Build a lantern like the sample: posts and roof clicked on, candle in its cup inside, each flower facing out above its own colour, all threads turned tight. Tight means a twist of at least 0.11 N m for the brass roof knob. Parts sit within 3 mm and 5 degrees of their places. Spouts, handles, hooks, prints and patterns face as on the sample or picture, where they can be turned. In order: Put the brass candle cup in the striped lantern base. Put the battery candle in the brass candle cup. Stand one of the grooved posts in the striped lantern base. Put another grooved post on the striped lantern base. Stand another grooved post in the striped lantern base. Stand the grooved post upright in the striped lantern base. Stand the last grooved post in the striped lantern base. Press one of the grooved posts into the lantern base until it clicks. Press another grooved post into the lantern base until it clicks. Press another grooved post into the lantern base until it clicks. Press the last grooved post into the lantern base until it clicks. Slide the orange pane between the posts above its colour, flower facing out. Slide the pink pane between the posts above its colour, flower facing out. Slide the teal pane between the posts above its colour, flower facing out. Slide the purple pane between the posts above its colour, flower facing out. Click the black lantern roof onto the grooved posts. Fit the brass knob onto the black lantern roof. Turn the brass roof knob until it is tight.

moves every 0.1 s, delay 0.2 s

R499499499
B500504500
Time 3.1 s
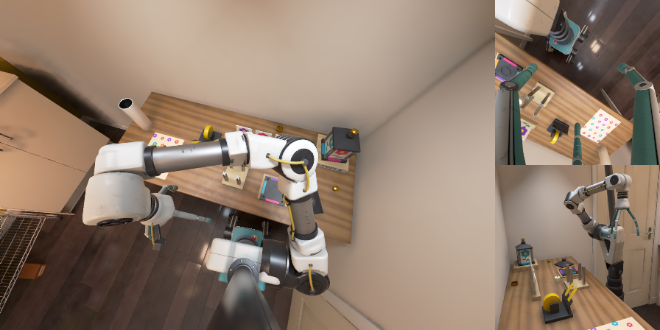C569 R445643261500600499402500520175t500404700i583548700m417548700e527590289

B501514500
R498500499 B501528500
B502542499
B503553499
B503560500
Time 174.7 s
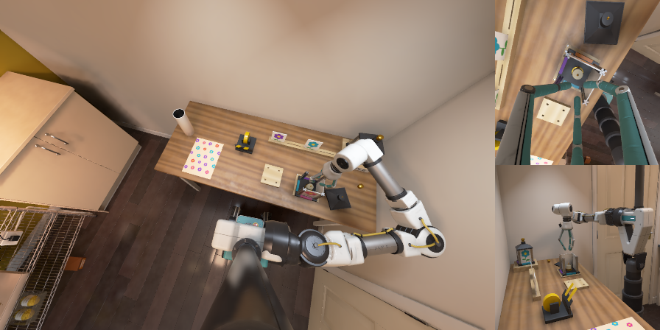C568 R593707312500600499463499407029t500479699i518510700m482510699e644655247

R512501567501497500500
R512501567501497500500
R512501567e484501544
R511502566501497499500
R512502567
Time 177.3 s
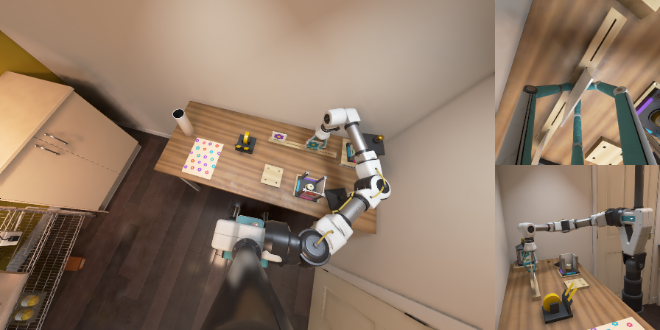C569 R606737373500600500470500404017t500484699i512507699m487507699e628668286

Ri496498500m504498500
Rt500504500i496498500m504498500
Ri496498500m504498500
Rt500504500i496498500m504498500
Rt500499500i496497500m504497500
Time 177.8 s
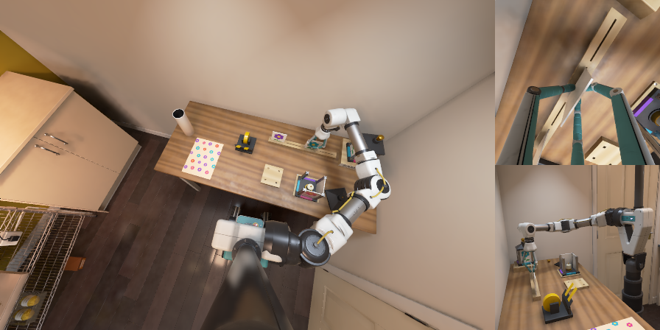C569 R606737373500600500470500404005t500489699i507504699m493504699e628668286

Rt500501500i498498499m502498499
Rt500505498i494496497m507495497
Rt500509497i490494495m510494495
hold
R499493499m510494495
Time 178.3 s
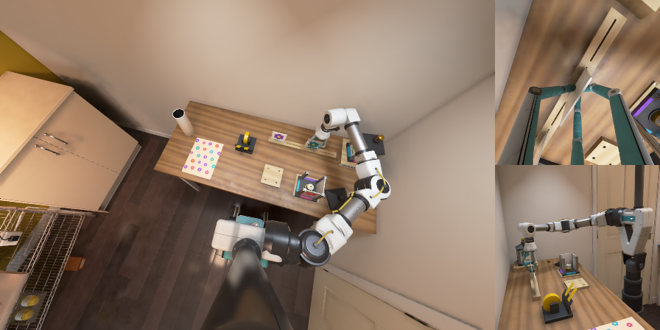C569 R606737373500600500470500404001t500491699i505503699m495503699e628668286

R499481498
R497468493500504500500
R491458480500513500500
R485454466499523500500
R482455454498531500500
R480458448497537500500
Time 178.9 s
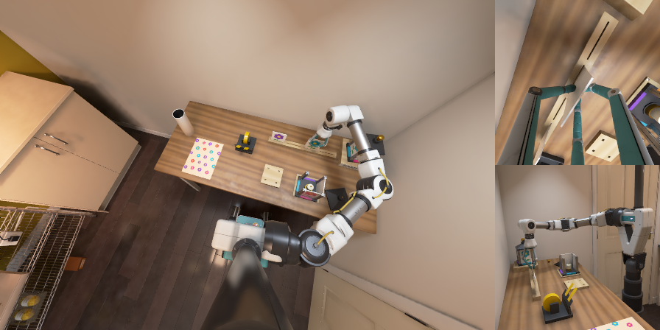C569 R605727369500600500463500407000t500491699i505503699m496503699e630664283

R479461446497541500500
R478462445497544500500e515486474
R478463444497546500500e514480474
R477464443496546499500e514476473
R477466442496546499500e513474472
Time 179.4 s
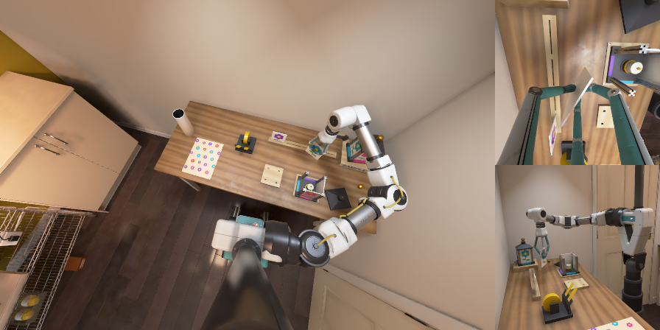C569 R596711349500600498420498440000t500491699i505503699m496503699e637658273

R476468442496545499500
R476471441496543499500
R476477442496539499500
R478489447497533499500
R482501456497526499500
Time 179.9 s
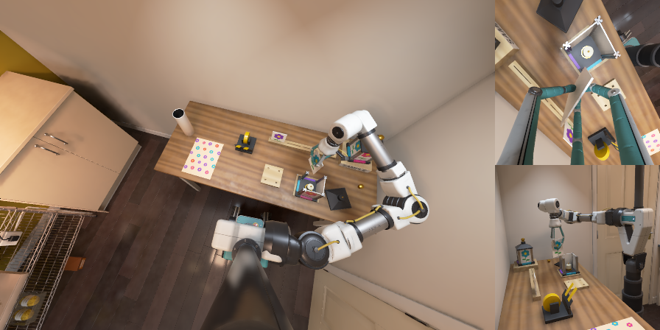C569 R587698325499600494400499499000t500491699i505503699m496503699e641650262

R488513471498517499500
R493516485498510500500
R497512495
hold
hold
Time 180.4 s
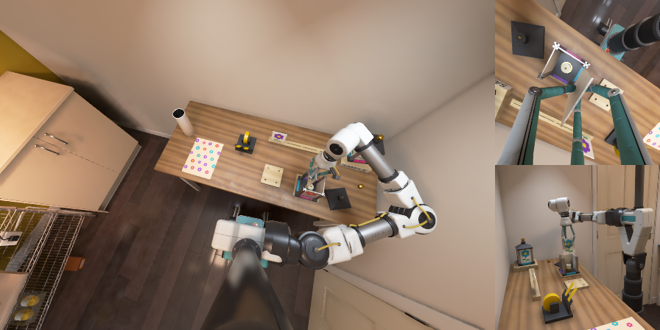C568 R582700312498600492404500528000t500491699i505503699m496503699e643651257

hold
R498499499
R497500500499500500500
R496502500498500500500
R495504501
R496505500498500499500
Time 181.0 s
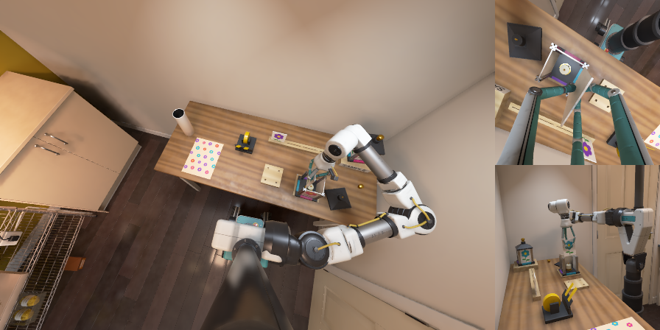C568 R581701311498600490404500529000t500491699i505503699m496503699e642652258

R497505500
R498505499
R499504500
R500503502
R500502503501500500500
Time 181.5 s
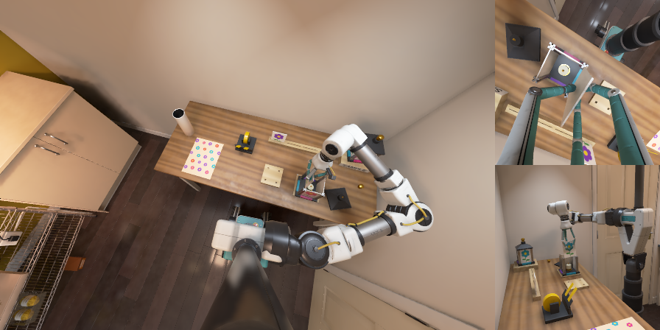C569 R581704312498599489404502529000t500491699i505503699m496503699e642653259

R499503502
R498504499502500500500
R498504497503500499500
R498504495504500499500
R497504495504500499500
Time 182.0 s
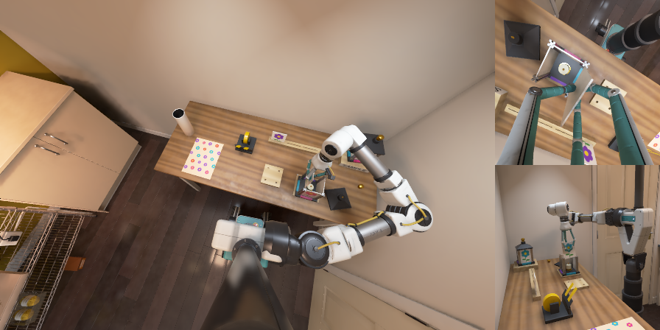C569 R581706312498600490404501529000t500491699i505503699m496503699e642653258

R497504495505500499500
R497504495505500499500
R498503495
R498501496502500499500
hold
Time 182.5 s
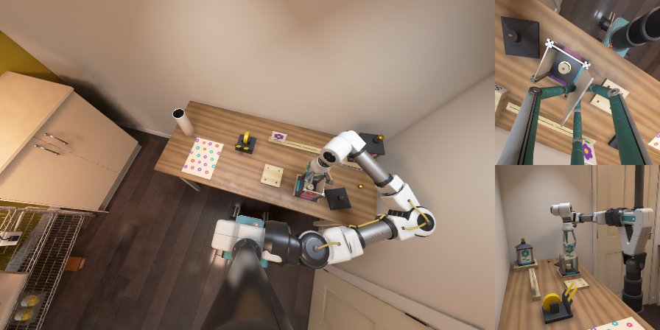C569 R580708311500600497404501529000t500491699i505503699m496503699e643653254

hold
R498500499
R498507499
R498517499
R498530499
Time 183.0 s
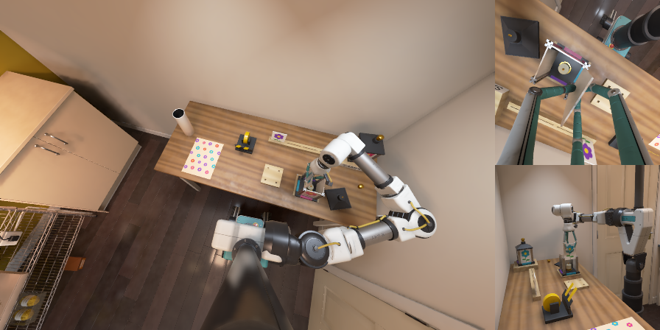C568 R580709311500600497404501529000t500491699i505503699m496503699e643654254

R499541499
R499545499e502508489
R499545499
R499538499
R498530499
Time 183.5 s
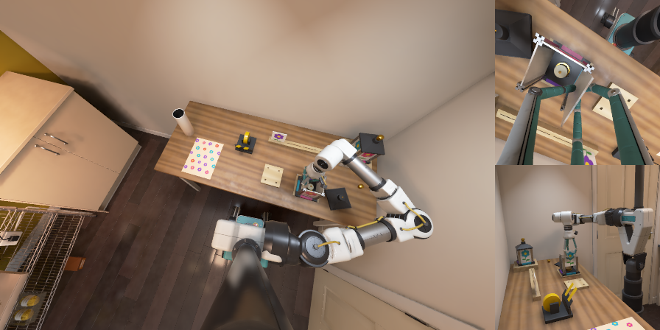C569 R580724311501600497404501529000t500491699i505503699m496502699e643657252

R498520499
R498512499
R498506499
hold
hold
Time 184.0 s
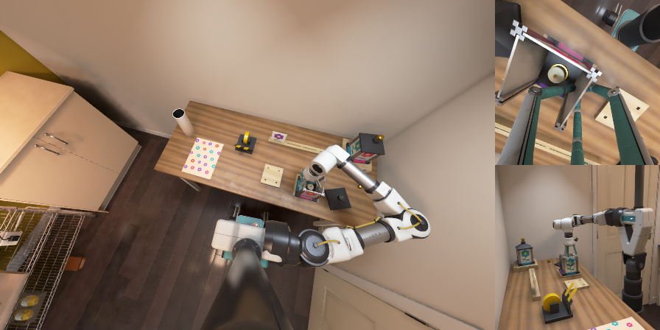C569 R580734311500600497404501529000t500491699i505503699m496502699e643660252

hold
R499499499t500506498i493496497m507496497
Rt500502499i498499499m502499499
R499498500t500499500i501500500m499500500
Rt500498500i501500500m499500500
Rt500498500i502501500m498501500
Rt500498500i502501500m498501500
Rt500495500i506504500m494504500
Rt500490500i511506500m489506500
Rt500492500
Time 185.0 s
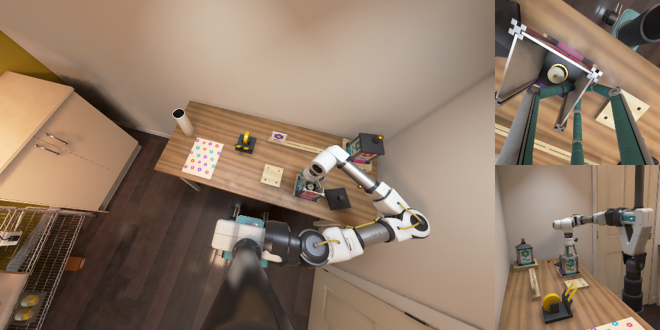C568 R580734311500600497404501529007t500487699i507504699m493504699e643660252

Rt500496500
R498497499
R498486499i501501500m499501500
R499471499
R499454499
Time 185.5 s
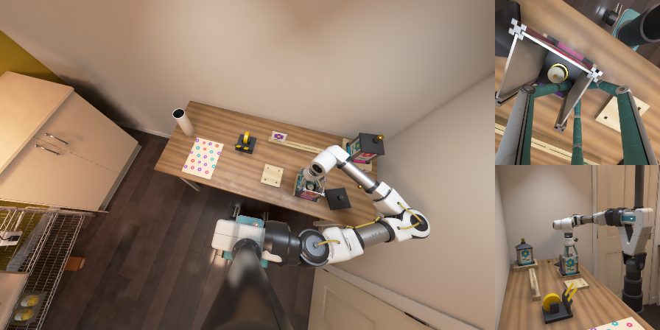C568 R580733311500600497404501529028t500479699i518510699m482510699e643660252

R498442500
R495441507500497500500
R492448517500493500500
R486465534499485500500
R480481549500476500500e483496551
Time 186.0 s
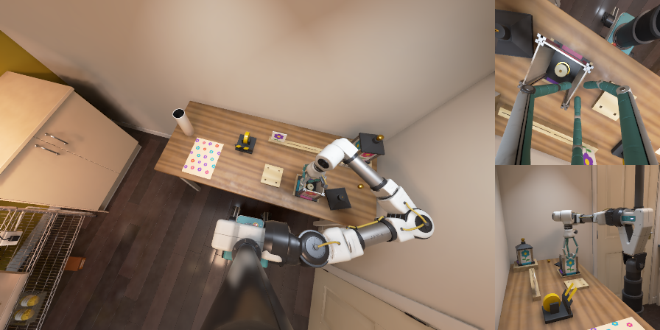C568 R580714312500600498404501528029t500479699i518510699m482510699e643655256

R476493559500469500500
R474499563500464500500
R474500563501460500500
R474501563501458501500
R475501563501456501500
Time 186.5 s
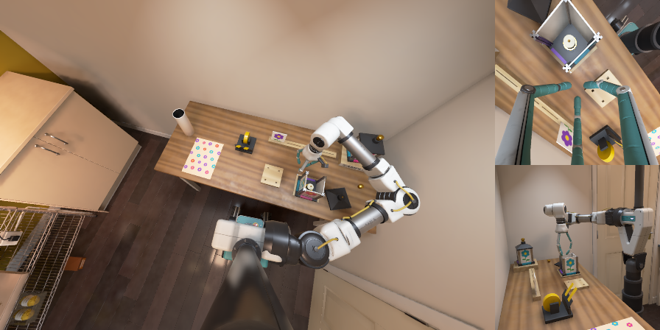C569 R572708333501600497400500490029t500479699i518510699m482510699e634654279

R475501563501455501500
R475501564502455501500
R475501564502457501500
R474502563502459501500
R475503563502462500500
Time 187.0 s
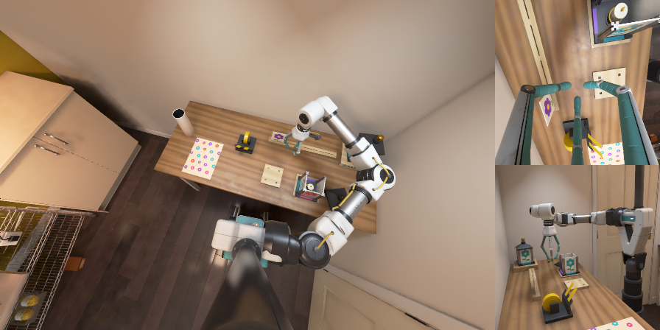C569 R563709360500600497425498434029t500479699i518511699m482510699e619654299

R475507561503466500500
R478512556503471500500
R484529539502481500500
R491546520502490500500
R497556506
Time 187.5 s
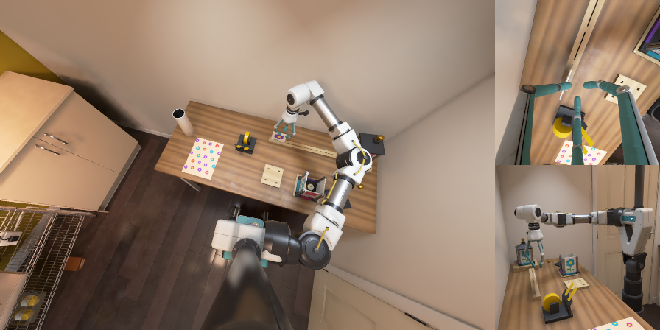C569 R554712385500600499466499406029t500479699i518511699m482510699e602654313

R499554500
R500544499
R499533498
R499520499
hold
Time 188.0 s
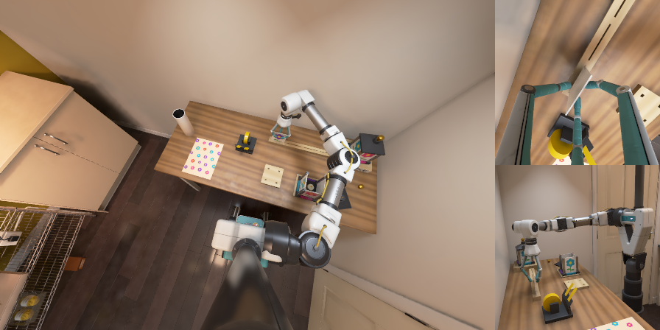C569 R553733388500600500471500404029t500479699i518511699m482510699e601663313

hold
hold
hold
Rt500504500i496498500m504498500
hold
Ri496498500m504498500
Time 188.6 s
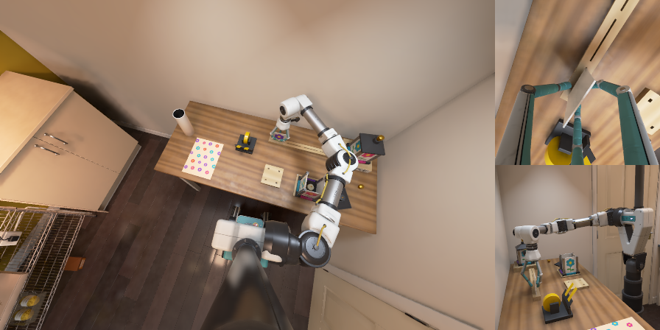C569 R553737388500600500471500404028t500480699i518510699m482510699e601665313

Rt500504500i496498500m504498500
Ri496498500m504498500
Rt500504500i496498500m504498500
Rt500504500i496498500m504498500
Ri496498500m504498500
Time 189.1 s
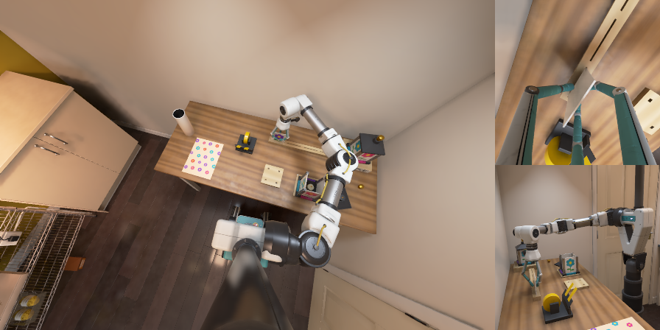C569 R553737388500600500471500404014t500486699i511507699m489507699e601665313

Rt500504500i496498500m504497500
Rt500504500i496497500m504497500
Ri496497500m504497500
Rt500499500i496497500m499500500
Rt500502499i498498499m502498499
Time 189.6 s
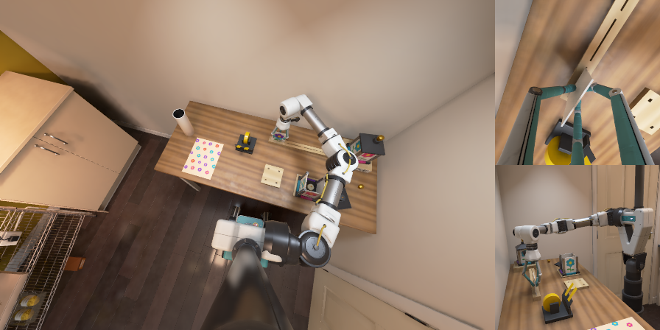C569 R553737388500600500471500404003t500491699i506504700m494504700e601665313

Rt500506498i494496497m507495497
Rt500510497i491494495m512493495
Ri490494495
R499492499m510494496
R499479499i491494496
R503467492500493500500
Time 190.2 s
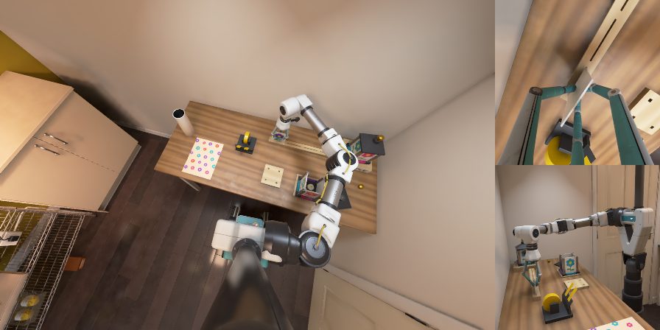C569 R553737388500600500471500404000t500491699i504503699m495503699e601665313

R511460480500481501500
R520462467500467501500
R526467459500457501500
R527473457500451501500
R526477458501449501500
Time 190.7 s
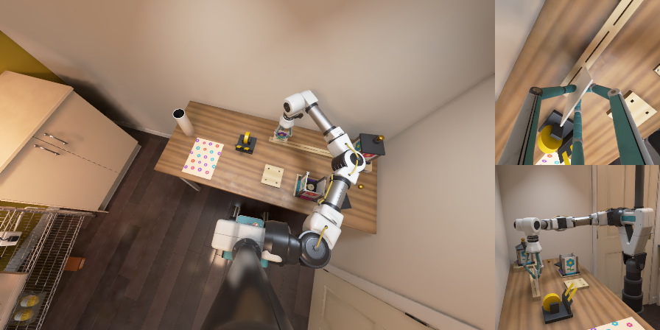C569 R558724382499600501493501400000t500491699i504503699m495503699e611659307

R524479460501448501500
R523481461501447501500
R523482463501447500500
R522483464501447500500
R522483465501447500500e525492467
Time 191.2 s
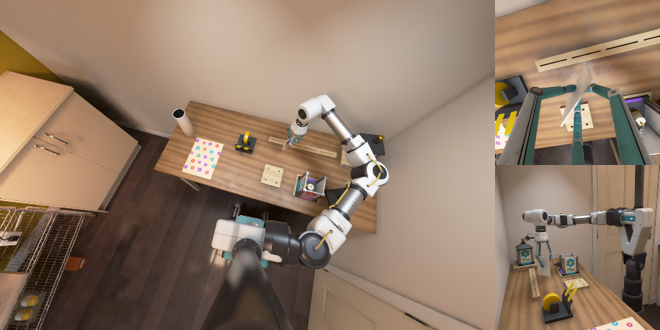C569 R568715366497600502562503421000t500491699i504503699m495503699e624656293

R522483465502447501500
R522483465502447501500
R522483464502447501500
R522483464502447500500
R522483464503447500500
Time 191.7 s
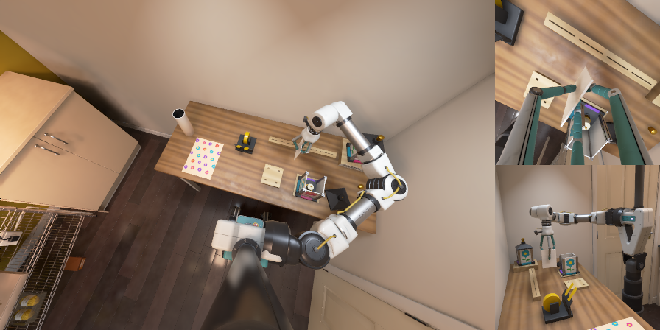C569 R577709351495600502599505485000t500491699i504503699m495503699e634653279

R522483463503448500500
R523483461503448500500
R525482459503447500500
R527482457503447500500
R528483456504450500500
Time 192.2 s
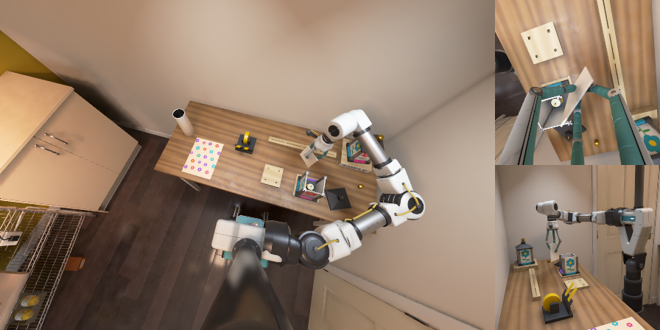C569 R586702336493600502582504556000t500491699i504503699m495503699e641652263

R527487456503456500500
R521496465502467500500
R512507478501480499500
R504512491
R500510498
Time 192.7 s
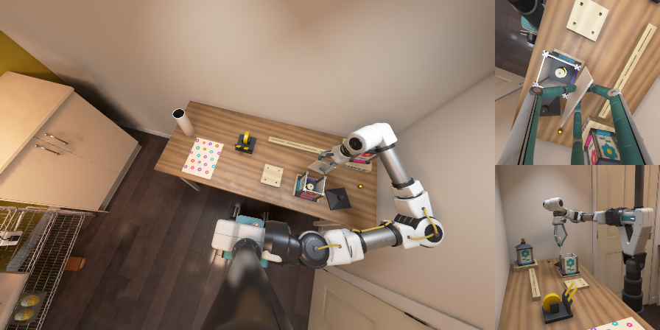C568 R597698320491600503534500594000t500491699i504503699m495503699e645652244

hold
R498500499
hold
hold
hold
R499501500499500500500
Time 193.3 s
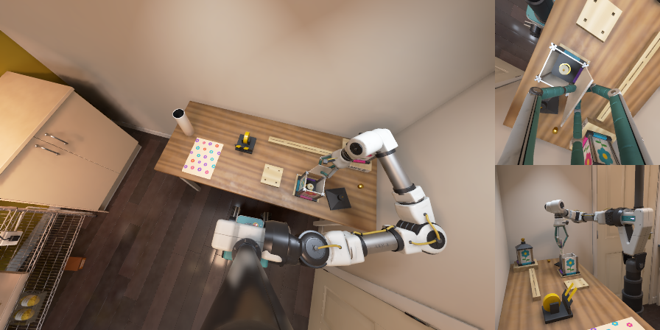C568 R597701319492600502530500596000t500491699i504503699m495503699e645652243

R500503501
R500505501
R500505501499500499500
R499505500
R499505499
R500503499500500500500
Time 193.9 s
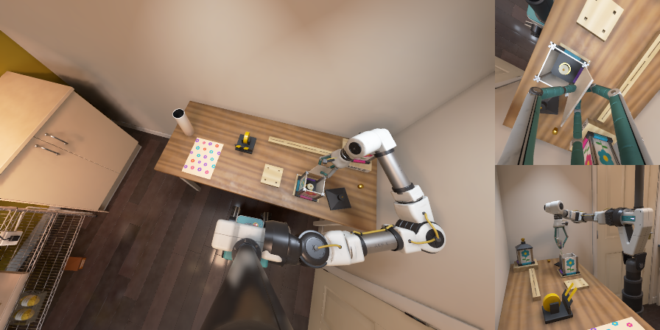C568 R598703319493600501529501596000t500491699i504503699m495503699e645653244

R502502498
R502502498
R500503499500500499500
R498503499500500498500
R496504500499500496500e500498503
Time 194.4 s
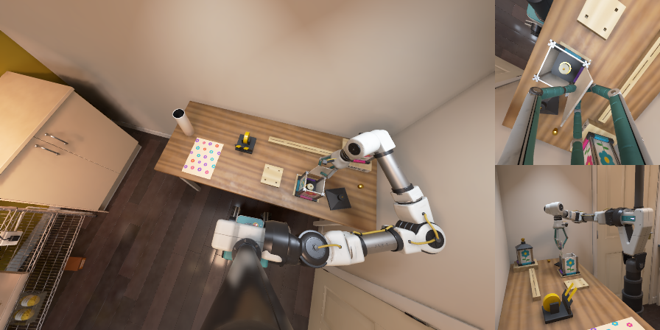C568 R599705319493600501530501596000t500491699i504503699m495503699e645653243

R495504500499500496500
R494504501499500495500
R493504501499500495500
R493504501499500496500
R495502500499500497500
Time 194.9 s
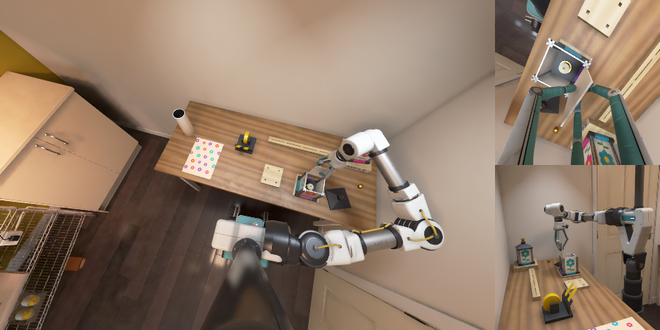C568 R598707320498600499530501596000t500491699i504503699m495503699e644653246

hold
hold
hold
hold
R498508500
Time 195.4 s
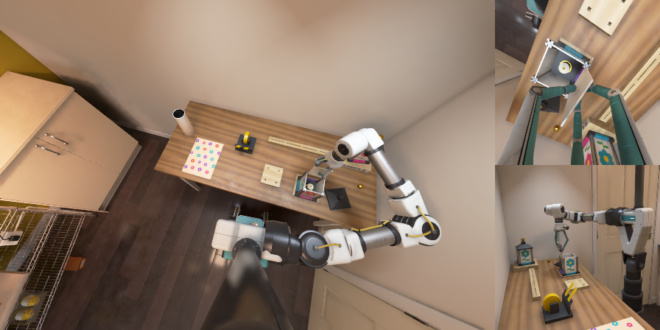C568 R597708320501600498530501596000t500491699i504503699m495503699e644653248

R498518500
R498531499
R499540499
R499545499
R499544499
R499538499
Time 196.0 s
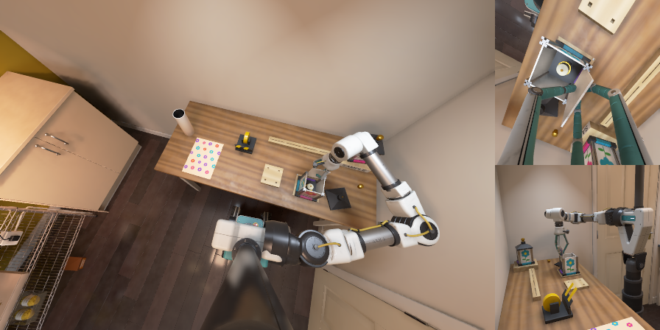C568 R597719320501600498530501596000t500491699i504503699m495503699e644656247

R499530499
R498520499
R498512499
R498506499
hold
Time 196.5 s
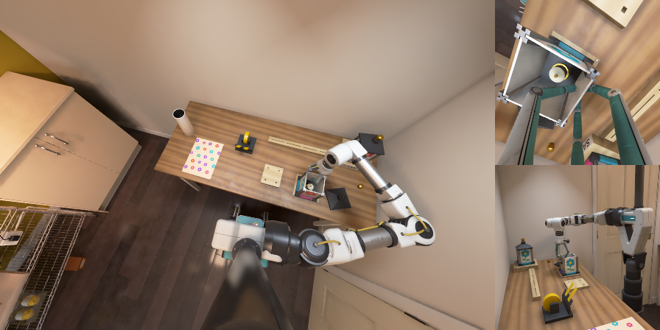C568 R597733320501600498530501596000t500491699i504503699m495503699e644659246

hold
Rt500506498i493496497m507495497
Rt500502499i498499499m503498499
R499499499t500499500i501500500m499500500
Rt500499500i501500500m499501500
Rt500498500i502501500m498501500
Rt500498500i502501500m498501500
Rt500494500i507504500m493503500
Rt500489500i511506500m489506500
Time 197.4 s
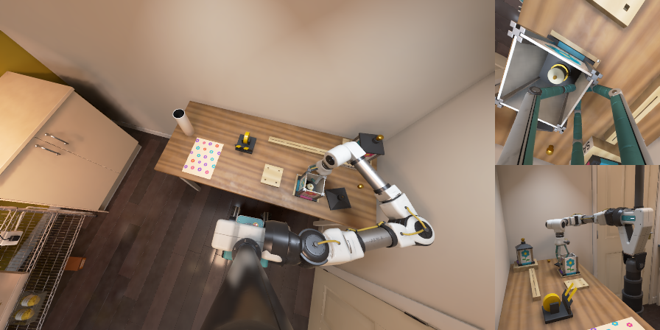C568 R597734320501600498530501596006t500489699i507505699m493505699e644659246

Rt500485500i515508500m486508500
Rt500484500i515508500m485509500
Rt500490500
Ri506503500
Rm498501500
